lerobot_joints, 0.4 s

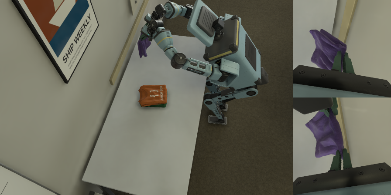R joints 140 12 -68 60 -110 79 -49, 741 -54 308, 65 25 -72, 74 1 67, 7. L joints 144 9 -75 58 65 -84 -43, 736 58 308, 67 -4 -74, 74 0 67, 7. Torso joints 251. Base. Camera 227 1420 1638, 21 -51 -83, -97 -23 -10
{"right_j1.pos": 140.0, "right_j2.pos": 12.3, "right_j3.pos": -68.5, "right_j4.pos": 60.2, "right_j5.pos": -110.4, "right_j6.pos": 78.5, "right_j7.pos": -48.8, "right_grip.pos": 6, "left_j1.pos": 144.1, "left_j2.pos": 8.6, "left_j3.pos": -75.2, "left_j4.pos": 58.4, "left_j5.pos": 65.3, "left_j6.pos": -84.5, "left_j7.pos": -42.6, "left_grip.pos": 7, "t1.pos": 251.3, "forward.pos": 0.0, "left.pos": 0.0, "turn_left.pos": 0.0}

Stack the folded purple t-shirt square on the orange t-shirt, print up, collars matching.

{"right_j1.pos": 140.0, "right_j2.pos": 12.4, "right_j3.pos": -68.5, "right_j4.pos": 60.5, "right_j5.pos": -110.4, "right_j6.pos": 78.6, "right_j7.pos": -48.6, "right_grip.pos": 6, "left_j1.pos": 144.1, "left_j2.pos": 8.8, "left_j3.pos": -75.2, "left_j4.pos": 58.8, "left_j5.pos": 65.2, "left_j6.pos": -84.5, "left_j7.pos": -42.4, "left_grip.pos": 6, "t1.pos": 251.4, "forward.pos": 0.6, "left.pos": 51.4, "turn_left.pos": 2.0}
